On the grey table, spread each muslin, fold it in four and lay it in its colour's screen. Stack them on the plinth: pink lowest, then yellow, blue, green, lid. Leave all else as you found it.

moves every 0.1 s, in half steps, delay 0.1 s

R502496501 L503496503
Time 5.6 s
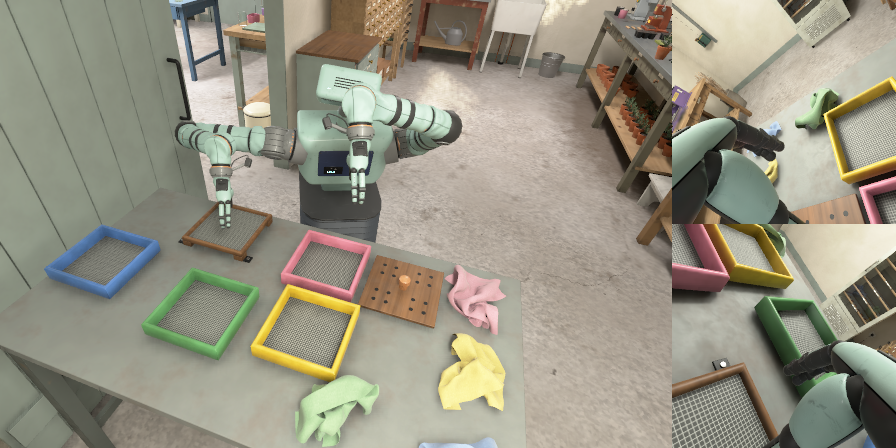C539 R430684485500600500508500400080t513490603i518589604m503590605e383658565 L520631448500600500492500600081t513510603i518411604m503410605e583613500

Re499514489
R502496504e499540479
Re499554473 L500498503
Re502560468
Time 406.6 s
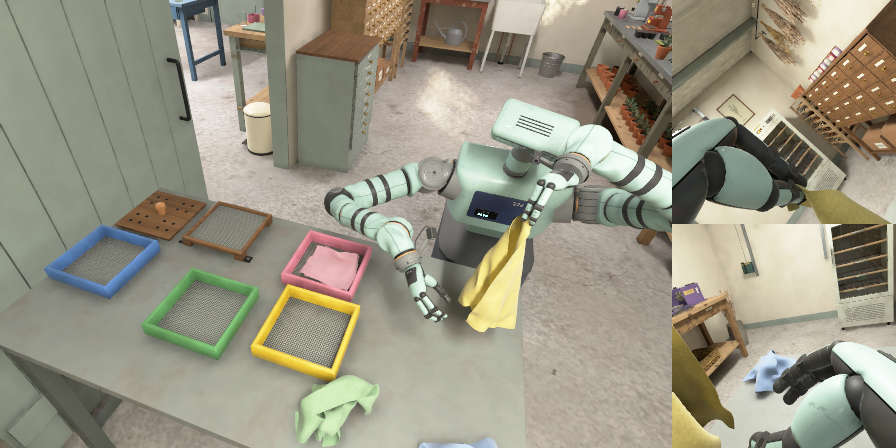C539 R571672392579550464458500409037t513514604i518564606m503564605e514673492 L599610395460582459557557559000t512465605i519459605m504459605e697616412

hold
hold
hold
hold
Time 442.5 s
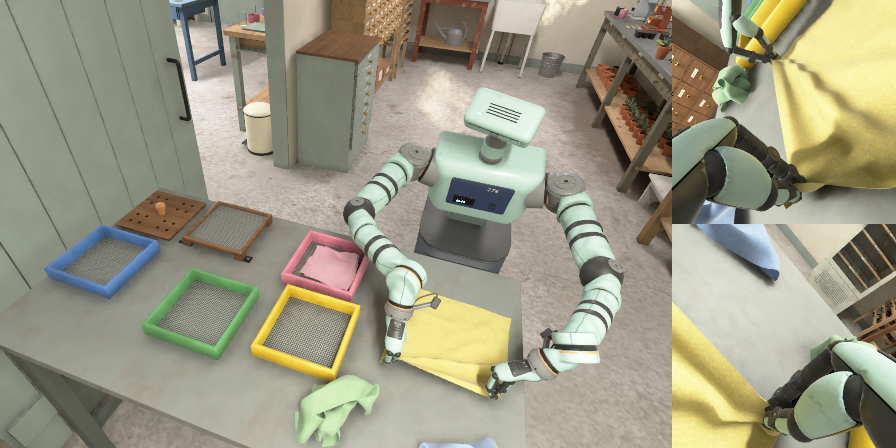C539 R545706381502600508467509406000t512534605i516543606m504539606e527666471 L602707361496599490600503497000t510462604i519460605m503455607e674668418

hold
R497500500 L503500500501496498500
R497502497501500498500 L504502498501494498500
R497506495 L504504495503492500500
R497506495501500498500 L505504494503490500500
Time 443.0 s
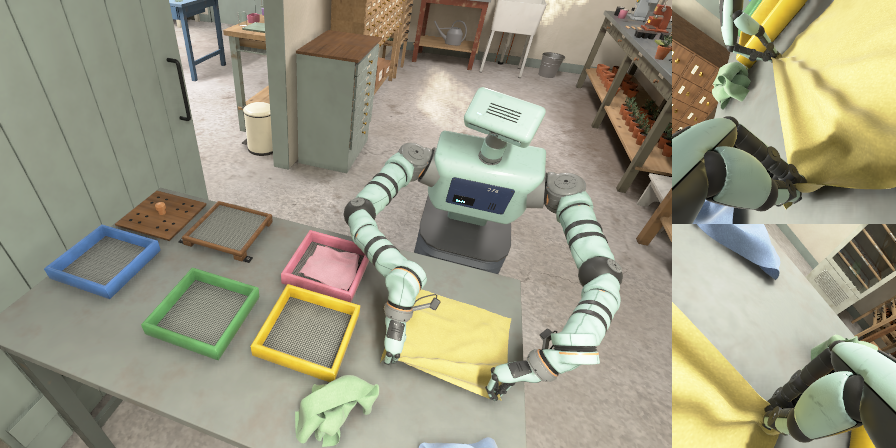C539 R545707381503600509467509406000t512534605i516543606m504539606e529667470 L602707361497600491600503499000t510462604i519460605m503455607e673668418

R495506496 L504504495503492500500
R497502497 L504502498501494498500
hold
L503496503
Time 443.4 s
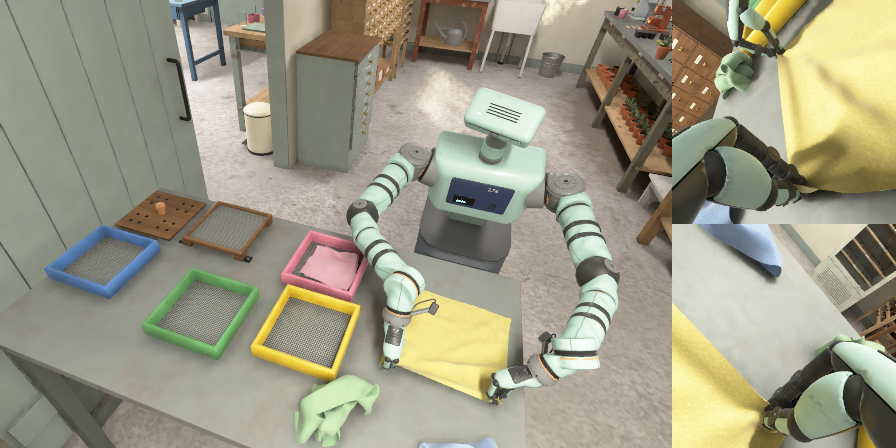C539 R545709379504599510467510406000t512534605i516543606m504539606e530667469 L602709359498600493600503504000t510462604i519460605m503454608e672668419

L503496503500498500500
hold
hold
hold
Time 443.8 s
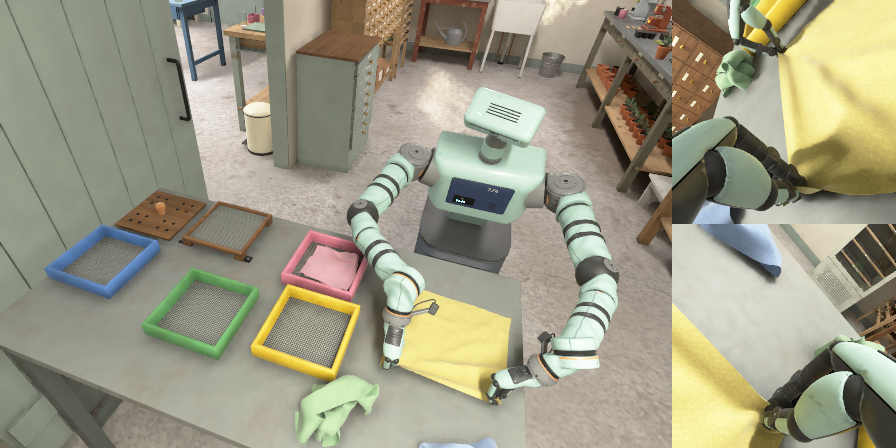C539 R545709379504599509467510406000t512534605i516543606m504539606e530667469 L602709359498600493600503505000t509462604i519461605m503454607e672668419

R500496503 L502496504500500500500
hold
hold
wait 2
Rt502512495i500490496m500497497 Lt505489496i498507497m501508496
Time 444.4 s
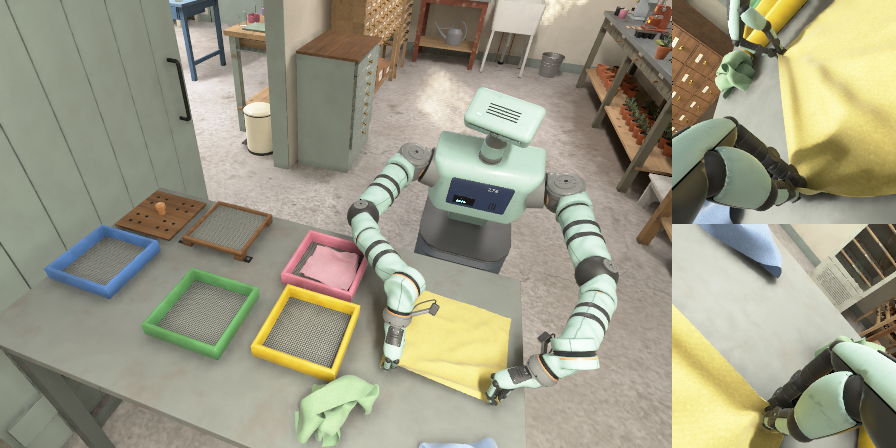C539 R545709379503599509467510406000t512534605i516543606m504539606e530667469 L602709359497600493600503504000t509462604i519461605m503454607e671668419

Rt502503498i501500499m500505499 Lt504500499i499497500m501501497
Rt501493500i502509500m500514501 Lt504511500i499487501m501493497
Rt501490500i501513500m500511500 Lt504514501i500485501m501492498
Rt500489500i501512499m500513500 Lt504515501i499484500m500492499
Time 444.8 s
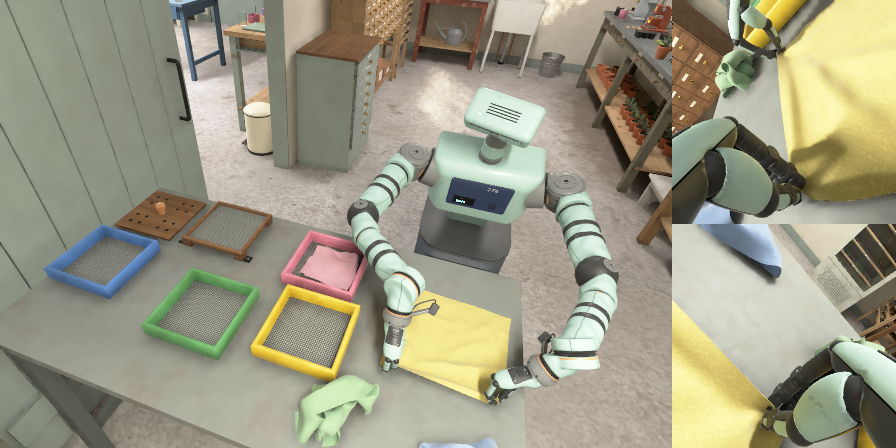C539 R544709379503599509467510406006t513530604i518549605m504549606e530667469 L602709359498600493600503504005t512469604i518453606m504449605e671668419

R502496504t500493501i500507500m500506500 Li499489499m500495500
Rt500498500i500502500 Lt500503500i499497500m500499500
Ri500499500 Li500501500
Ri500499500
hold
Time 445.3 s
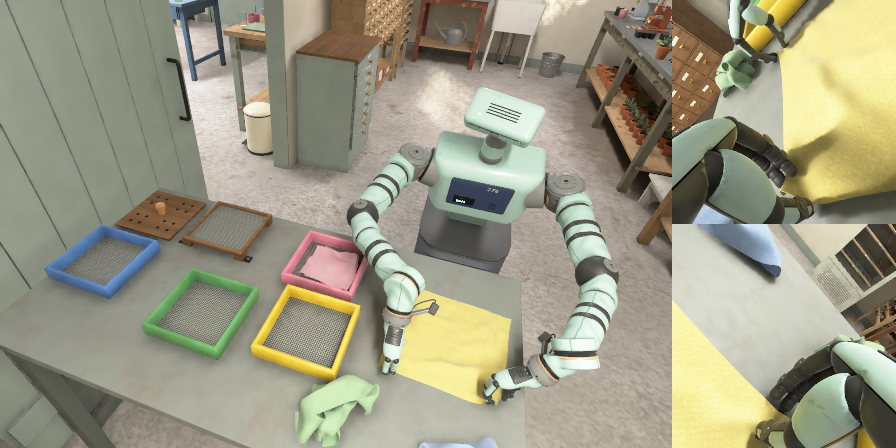C539 R544709379503599509467510406018t513524604i518555605m504555606e530667469 L602709359498600493600503505019t513477605i517445605m504445605e671668419

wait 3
L502496507
hold
L502496507
hold
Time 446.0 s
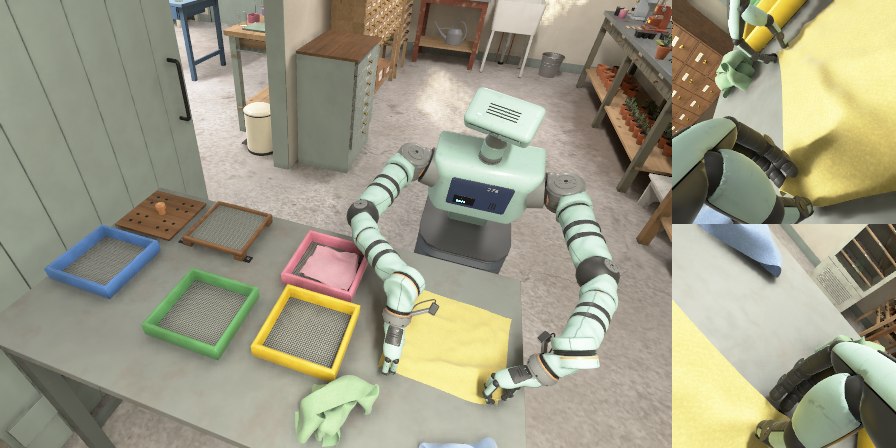C539 R545709379503599509467510406018t513524604i518555605m504555606e530667469 L602709359498600493600503505019t513477605i518445605m504445605e672668419

hold
L502496504
R497496500 L506496499500498500500
R491496495499498502500 L511494496500494500500
R490496490497496500500 L513494493500492500500
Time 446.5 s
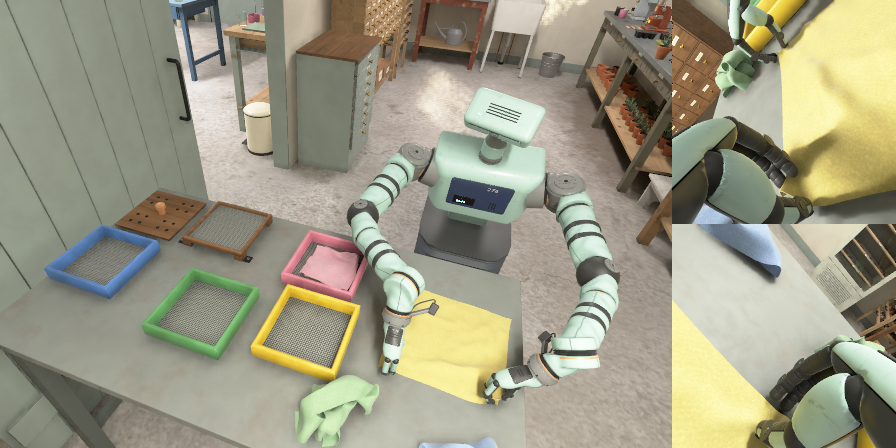C539 R544709379503599509467510406018t513524604i518555605m504555606e530667469 L603709359498600493600503505019t513477605i518445605m504445605e672668418

R490494487496496502500 L516494490500492500500
R489494486496496502500 L516494487500492500500
R487492487494496501500 L516492487500490500500
R489484491494494501500 L515484491499488502500
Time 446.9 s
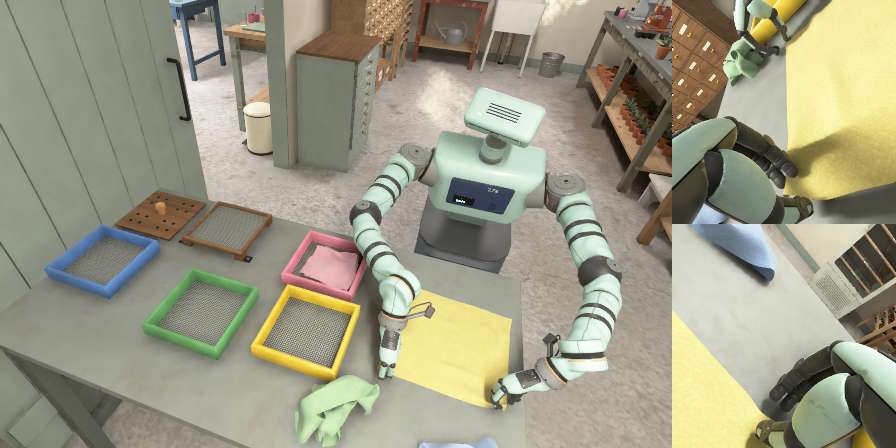C539 R542709375502600508470508405018t513524604i518555605m504555606e532667468 L606708356498600494599503511019t513477605i518445605m504445605e673667418

R490474497494490501500 L515474497499486502500
R492466501493486502500 L518466500500484500500
R493462505493484502500 L517462501500482500500
R494460511494484501500 L513460506500482503500
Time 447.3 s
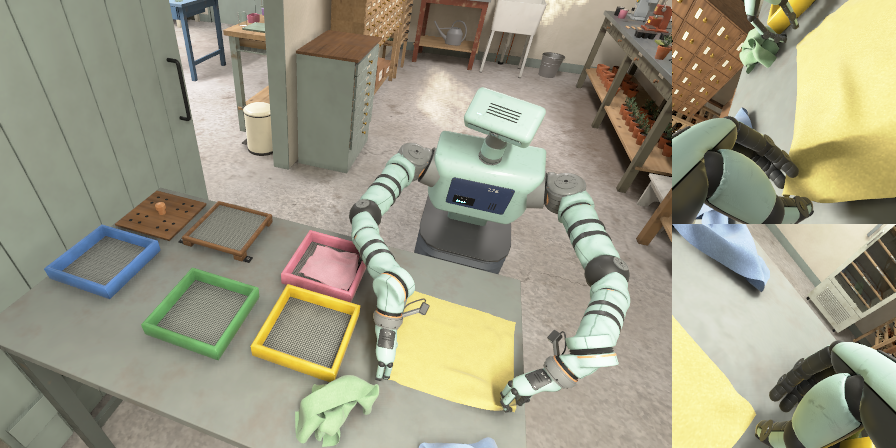C539 R539703373501600503479503402018t513524604i518555605m504555606e530665469 L609703354499600493597503523019t513477605i518445605m504445605e679665418

R496460517496484502500 L516462513500484503500
R508466538497484500500 L516466534502486501500
R518472561500482500500 L517472555503488500500
R522474574501482498500 L515474567503488500500
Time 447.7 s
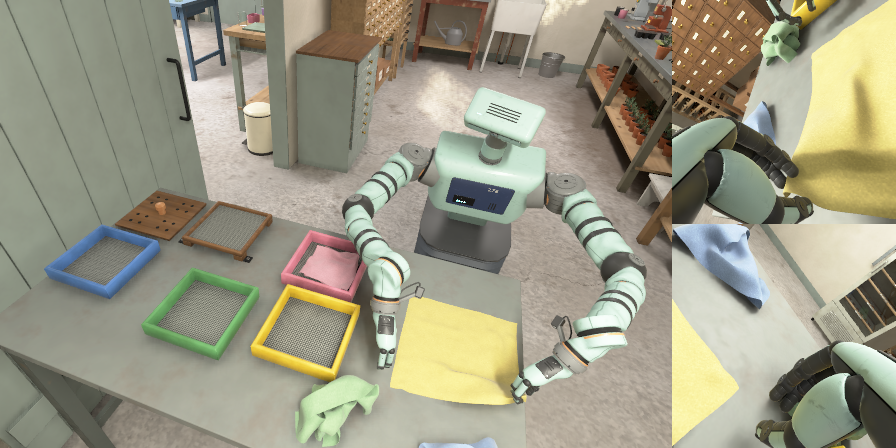C539 R539697377500600500490500401018t513524604i518555605m504555606e525664473 L612696357498600493594504534019t513477605i518445605m504445605e687662417

R522474574501484498500 L516476569503490500500e551478508
R522476572501484498500 L516476569506490499500
R522476572501484498500 L515476567506490499500
R523478573503484500500 L515476567506490499500
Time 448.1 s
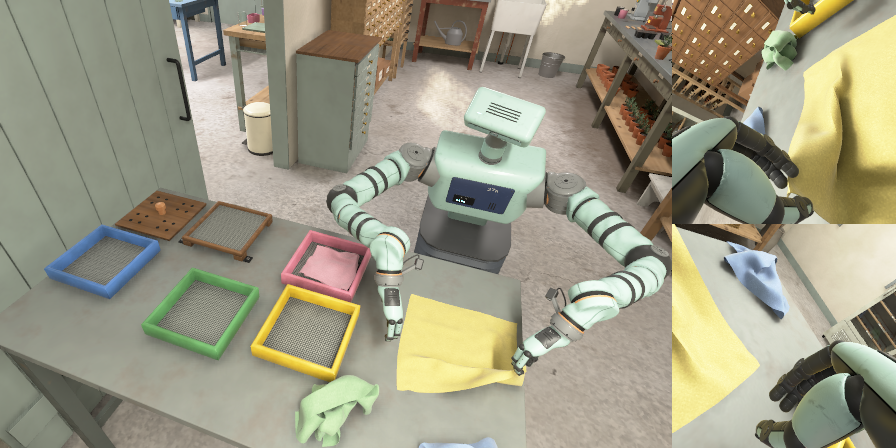C539 R544691394500600499504499400018t513524604i518555605m504555606e512663486 L616691373499600495590503543019t513477605i518445605m504445605e703656420

R523476573503482500500 L515476567504490498500
R522476572503482497500 L515476567504490498500
R522476572503484497500 L514474565504490501500
R522476572503484500500 L514474565504490501500
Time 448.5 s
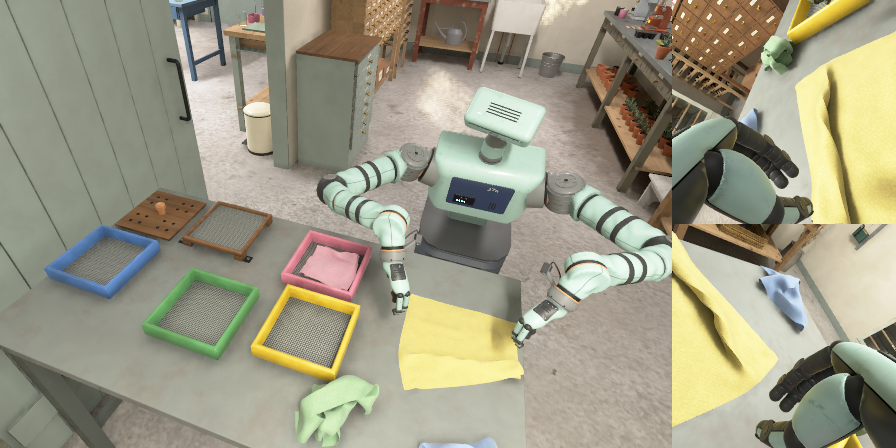C539 R549687408500600499515499401018t513524604i518555605m504555606e507661493 L619687385500600497587502550019t513477605i518445605m504445605e709652422

R521476569503484500500 L515476564504490498500
R518480554503488500500 L512480551504492498500
R513486539503490500500 L508486535503494500500
R506492521 L505492517
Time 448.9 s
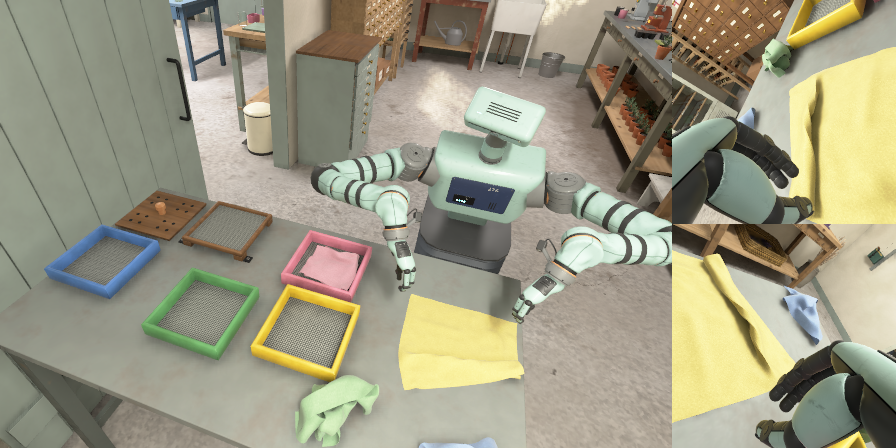C539 R553682422499600500526500403018t513524604i518555605m504555606e503657501 L622682398500600499583501556019t513477605i518445605m504445605e714647425

hold
L500496503
hold
hold
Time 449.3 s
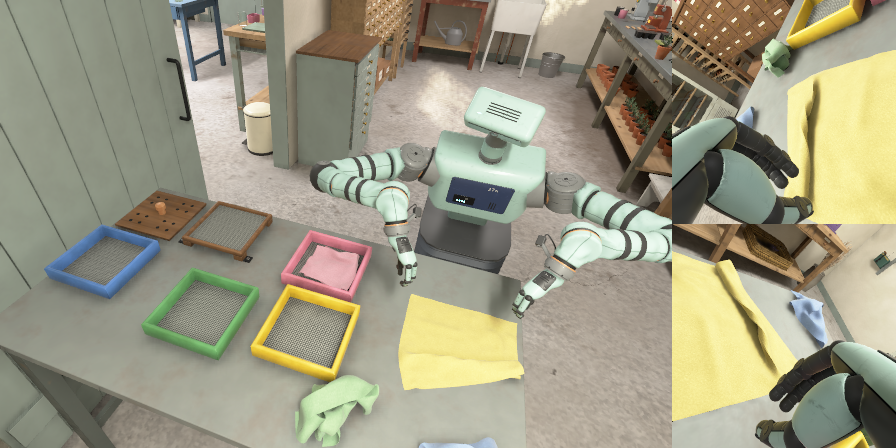C539 R554682424500600501528501404018t513524604i518555605m504555606e502657502 L623682400500600499582500557019t513477605i518445605m504445605e715647426

hold
hold
L500498500
hold
L500498500
